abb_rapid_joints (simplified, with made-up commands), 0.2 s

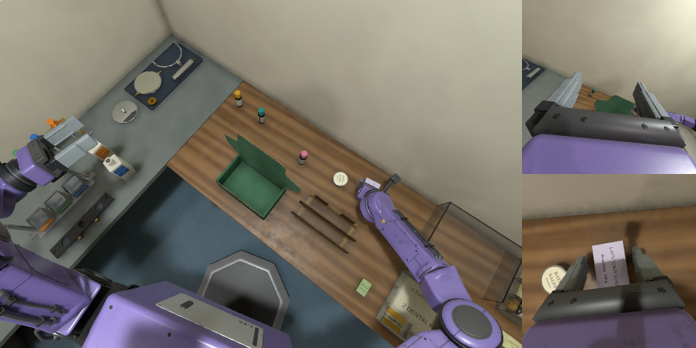R joints 85 48 58 85 35 43 67, 632 -325 33, 57 -9 -82, -16 -99 0, 80. L joints 164 -6 -71 140 142 -127 108, 369 411 465, 92 -39 -7, -33 -86 38, 94. Torso joints 816. Base. Camera 274 -57 958, 28 13 -95, 36 -93 -3
T_ROB_R: MoveAbsJ [85.5,48.4,58.0,84.7,35.4,43.2,66.7], v10, fine, tool0;
T_ROB_R: g_MoveTo 79.7;
T_ROB_L: MoveAbsJ [163.6,-5.9,-70.5,140.2,142.1,-127.3,107.9], v10, fine, tool0;
T_ROB_L: g_MoveTo 94.0;
Set_torso [815.7];
Set_base [0.0,0.0,0.0];

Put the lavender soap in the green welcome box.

T_ROB_R: MoveAbsJ [84.1,47.1,58.3,82.1,35.9,41.6,66.9], v60, fine, tool0;
T_ROB_L: MoveAbsJ [163.7,-5.9,-70.6,140.3,142.0,-127.4,107.9], v10, fine, tool0;
Set_base [-0.1,0.0,0.0];
